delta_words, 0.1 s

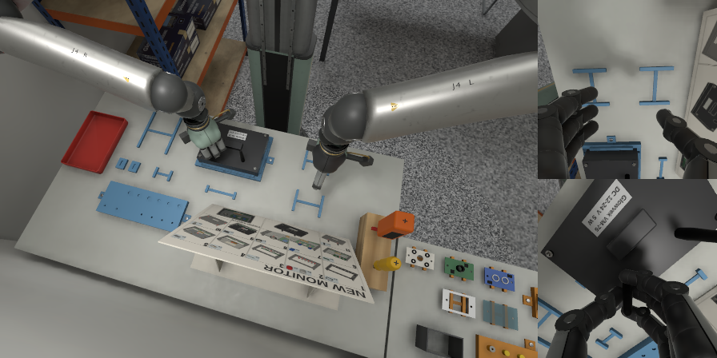R -183 704 358, 1 100 0, 56 0 -83, 6, tips 0 -12 144, 23 1 144, 0 11 147, -23 -2 143. L 129 659 267, 1 100 1, -36 1 -93, 69, tips 0 44 145, 23 -43 147, 0 -43 147, -23 -43 147. Base. Camera 789, -2 94 35, 100 2 0

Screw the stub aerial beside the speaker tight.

R right 2 near 1 cw 13 close 6t500513494i500500500m500488495r500500500 L right 0 open 1t500500500 B500500500
